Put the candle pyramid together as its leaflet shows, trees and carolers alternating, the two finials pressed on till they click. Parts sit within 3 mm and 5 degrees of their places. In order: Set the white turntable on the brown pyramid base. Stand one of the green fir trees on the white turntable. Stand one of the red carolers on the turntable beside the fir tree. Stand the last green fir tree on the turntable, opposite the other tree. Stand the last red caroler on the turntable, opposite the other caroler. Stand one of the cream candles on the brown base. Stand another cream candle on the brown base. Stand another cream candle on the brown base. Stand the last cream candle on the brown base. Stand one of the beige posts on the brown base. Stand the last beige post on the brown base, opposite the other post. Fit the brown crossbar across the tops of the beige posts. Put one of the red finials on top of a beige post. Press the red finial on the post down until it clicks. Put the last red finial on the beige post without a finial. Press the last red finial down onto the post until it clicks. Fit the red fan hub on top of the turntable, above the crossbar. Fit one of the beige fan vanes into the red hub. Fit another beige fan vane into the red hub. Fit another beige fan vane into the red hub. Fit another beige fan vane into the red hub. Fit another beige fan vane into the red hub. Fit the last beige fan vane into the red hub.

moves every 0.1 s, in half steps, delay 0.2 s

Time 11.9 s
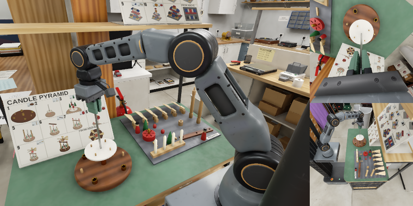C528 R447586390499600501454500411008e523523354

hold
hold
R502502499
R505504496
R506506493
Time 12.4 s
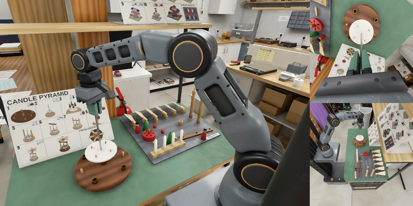C528 R447587390499600501454500411008e523523354

R504506494
R501508497
R500510500
R501510502
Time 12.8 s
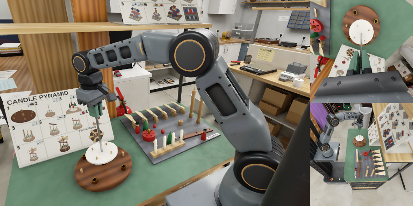C528 R448588389499600501454500411008e523522353

R500510500
R500508500
R500508500
R500508500
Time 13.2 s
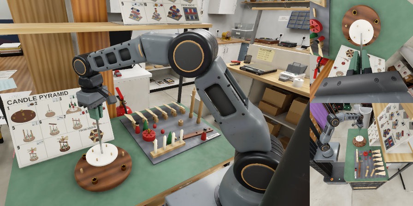C528 R448591389499600501454500411008e523523354

R500510500
R500508500
R500508500
R502510499
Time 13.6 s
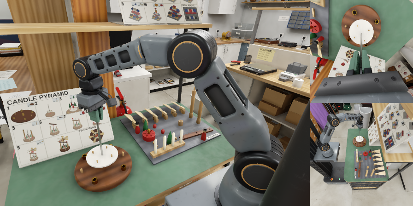C528 R448593389499600501454500411008e522523354

R502510499
R501508502
R500506500
R500502500
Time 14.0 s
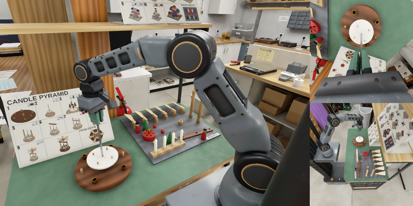C528 R448595389499600501454500411008e522523354

hold
hold
R500502500500500500534
hold
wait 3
